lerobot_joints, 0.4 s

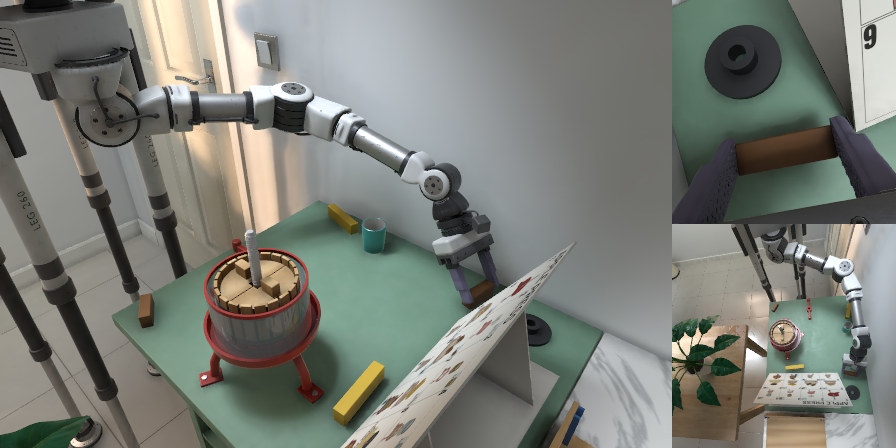R joints -55 84 103 65 76 42 23, 938 190 51, 52 -25 -82, -44 -90 0, 67. Torso joints 645. Base. Camera 1012 -516 646, -40 73 -55, 88 47 -2
{"j1.pos": -55.2, "j2.pos": 84.4, "j3.pos": 103.3, "j4.pos": 64.8, "j5.pos": 75.8, "j6.pos": 42.1, "j7.pos": 23.5, "grip.pos": 61, "t1.pos": 645.2, "forward.pos": 0.0, "left.pos": 0.0, "turn_left.pos": 0.0}

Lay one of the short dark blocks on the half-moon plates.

{"j1.pos": -65.7, "j2.pos": 94.2, "j3.pos": 103.0, "j4.pos": 82.8, "j5.pos": 75.4, "j6.pos": 43.1, "j7.pos": 14.9, "grip.pos": 51, "t1.pos": 647.3, "forward.pos": 0.0, "left.pos": 0.0, "turn_left.pos": 0.0}
